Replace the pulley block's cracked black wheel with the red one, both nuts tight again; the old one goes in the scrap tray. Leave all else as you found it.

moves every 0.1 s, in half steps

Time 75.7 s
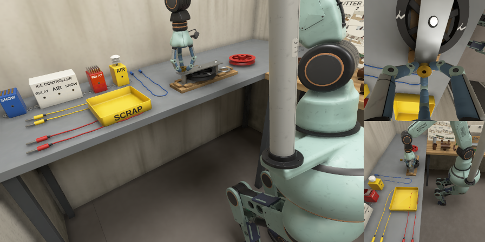C532 R496571471500600500534500406025t500479646i518510646m482510646e557470424

R501498498499406502500
R500496500499440502500
R500494500500478500500
Rt500511495i486492493m514493493
Rt500509497i489494495m511494495
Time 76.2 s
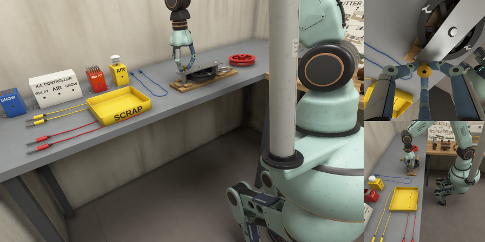C532 R496570471500600500565500424026t500479646i518510646m482511646e558470423

hold
hold
R500486500500502500500t500509496i490494495m511495495
R498472503500508500500t500508497i491495496m509496496
R491468523500528500500t500507497i492495496
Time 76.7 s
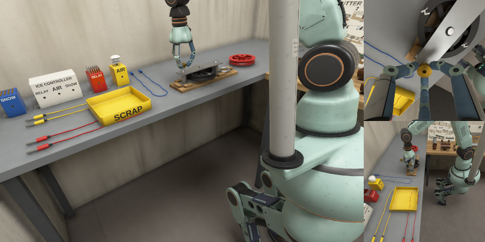C532 R495566472500600500561500421026t500479646i519510646m482511646e558469423

R481474548500550500500m508496496
R469484571500566500500i491495496m509495496
R462494588500578500500t500509496i489494495m511494495
R461504593500584500500t500510495i486492493m513492494
R463516591501584498500
